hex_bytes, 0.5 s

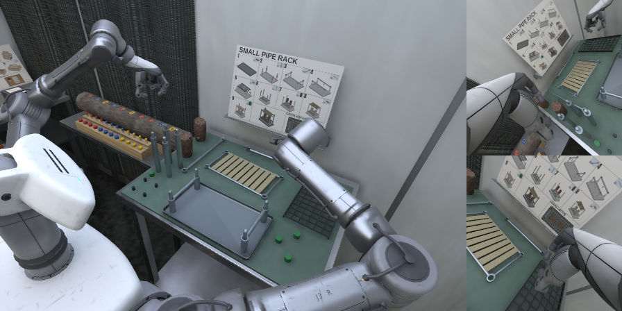R 233 551 700, 3 99 10, 32 -10 94, 11, tips 17 31 122, 18 70 124, 7 47 80, -11 43 71. L -272 410 885, 0 100 0, -87 0 -50, 21, tips 16 -25 122, 17 -77 124, 6 -47 80, -11 -44 72. Base. Camera 745, 3 60 80, 100 -4 0

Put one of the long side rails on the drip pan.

B03B07C0D7557BA99EE5E8008008008008008008008008008008008007FC802801800800800CD6800800800800800800800800800800800800800800800
